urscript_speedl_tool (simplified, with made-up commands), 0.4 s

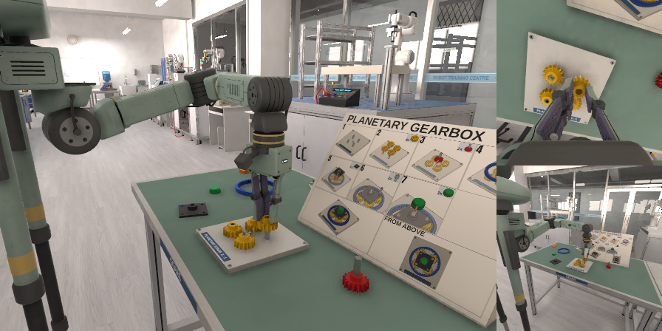R 41 279 620, 0 100 0, 71 0 -71, 20. Base. Camera 354, 0 27 96, 100 0 0

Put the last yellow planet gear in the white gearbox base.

speedl(in_tool([0.000, 0.002, 0.062, 0.00, 0.00, 0.00]), a=5)
rq_move(229)
set_base([0.000, 0.000, 0.000])
